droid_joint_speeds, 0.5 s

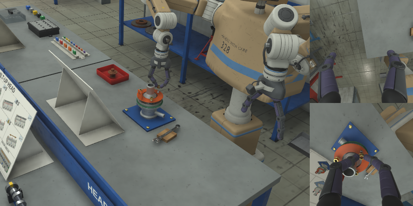R joints 108 30 -112 122 -71 6 41, 325 -216 159, 0 0 -100, -75 66 0, 8, tips 0 -12 146, 0 12 147. L joints -24 147 24 89 -76 50 -149, 372 428 382, 0 0 -100, 0 -100 0, 126, tips 0 75 146, 0 -74 147. Torso joints 603. Base. Camera 1099 991 961, -45 -72 -53, -87 50 6

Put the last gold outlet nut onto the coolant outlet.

[-0.03, -0.01, -0.01, -0.01, 0.01, -0.03, 0.00, 1.00, 0.000, 0.000, 0.000, 0.000, 0.000, 0.000, 0.00, 0.00, 0.00, 0.00, 0.00, 0.00, 0.00, 0.00, 0.000, 0.000, 0.000, 0.000, 0.000, 0.000, 0.000, 0.000, 0.000, 0.000]
